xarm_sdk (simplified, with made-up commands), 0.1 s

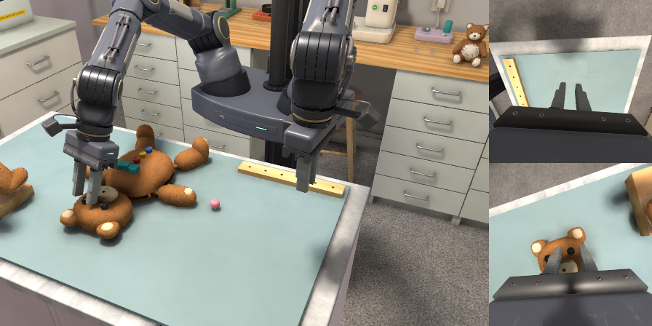R 712 -53 85, 38 -3 -93, -9 -100 0, 34. L 561 363 183, 0 0 -100, 100 1 0, 18. Base. Camera 1127 583 625, -71 -43 -56, -52 85 0
right.set_servo_cartesian([712.1, -52.5, 85.3, 179.9, -22.3, -5.0])
right.set_gripper_position(267)
left.set_servo_cartesian([560.5, 362.5, 183.5, 180.0, 0.1, 90.4])
left.set_gripper_position(138)
base.move(0.0, 0.0, 0.0)

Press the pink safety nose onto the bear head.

right.set_servo_cartesian([702.0, -39.6, 107.8, 180.0, -22.6, -4.5])
left.set_servo_cartesian([560.6, 362.5, 183.4, 179.9, 0.1, 90.4])
base.move(0.0, -0.1, 0.0)
